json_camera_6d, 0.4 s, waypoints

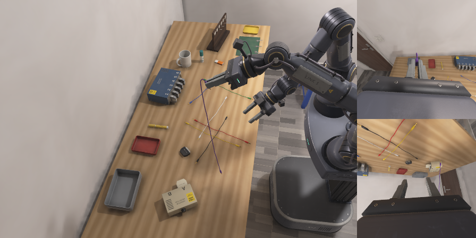R 337 -13 1353, -66 62 43, 31 74 -59, 50. L 104 -117 926, -81 30 51, 22 -64 73, 7. Base. Camera 1372, -12 -58 -80
{"right": {"position": [0.337, -0.013, 1.353], "rotation": [0.683, 0.259, 0.683, 0.310, 0.743, -0.593], "gripper": 0.050}, "left": {"position": [0.104, -0.117, 0.926], "rotation": [-0.544, -0.706, -0.454, 0.225, -0.643, 0.732], "gripper": 0.007}, "base": [0.000, 0.000, 0.000]}

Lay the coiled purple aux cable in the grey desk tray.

{"right": {"position": [0.336, -0.013, 1.353], "rotation": [0.683, 0.259, 0.683, 0.311, 0.743, -0.592], "gripper": 0.050}, "left": {"position": [0.103, -0.117, 0.926], "rotation": [-0.543, -0.706, -0.455, 0.225, -0.644, 0.731], "gripper": 0.000}, "base": [0.108, 0.044, -0.029]}
